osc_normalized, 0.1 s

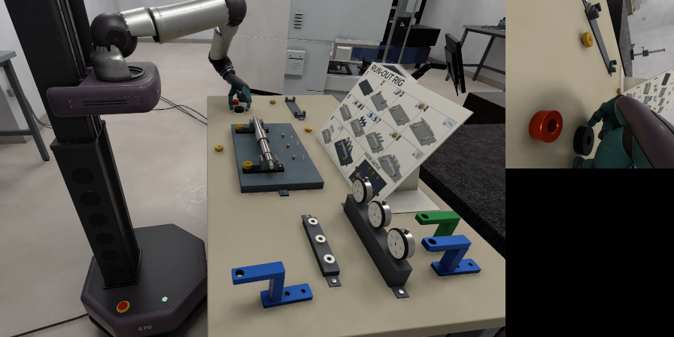R 446 235 875, -20 -54 -82, 94 -34 0, 31, tips 15 15 124, 15 79 125, 6 43 74, -10 40 66, -21 39 60. Base. Camera 232 -912 1331, 20 81 -55, 98 -22 4

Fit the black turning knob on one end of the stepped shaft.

[0.000, 0.000, 0.000, 0.000, 0.000, 0.000, 0.37, 0.000, 0.019, 0.000, -0.005, -0.015, -0.003, 0.000, 0.000, 0.000, 0.000, 0.000, 0.000, 0.000, 0.000, 0.000, 0.000, 0.000, 0.000]
